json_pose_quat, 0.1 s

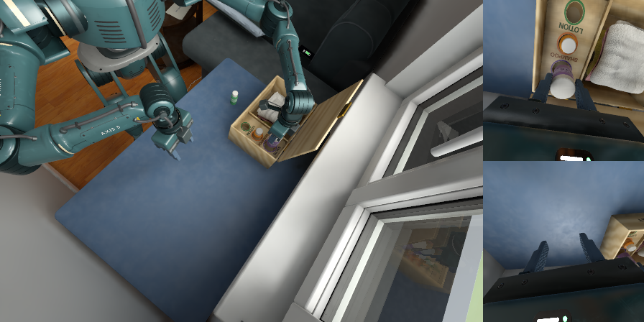R 452 -84 935, 20 8 -98, -38 93 0, 61. L 585 210 882, 0 1 -100, -21 98 1, 43. Base. Camera 693 -198 1576, -15 33 -93, 64 75 17
{"right": {"position": [0.452, -0.084, 0.935], "rotation": [0.106, -0.191, 0.976, 0.020], "gripper": 0.061}, "left": {"position": [0.585, 0.210, 0.882], "rotation": [0.001, 0.107, -0.994, -0.006], "gripper": 0.043}, "base": [0.000, 0.000, 0.000]}

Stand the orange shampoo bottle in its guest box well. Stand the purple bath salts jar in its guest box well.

{"right": {"rotation": [0.107, -0.192, 0.975, 0.021]}, "left": {"position": [0.587, 0.209, 0.870], "rotation": [0.000, 0.106, -0.994, -0.006], "gripper": 0.039}}
